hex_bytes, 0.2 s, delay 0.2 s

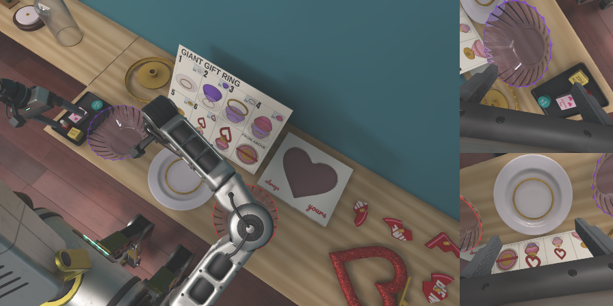R -113 700 271, 0 100 0, -83 0 56, 110. L -457 753 389, 47 89 1, -88 46 -10, 110. Base. Camera 1741, 6 93 35, 100 -6 0

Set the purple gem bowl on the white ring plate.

8008008008008008000007F08388097BD802825000800800800
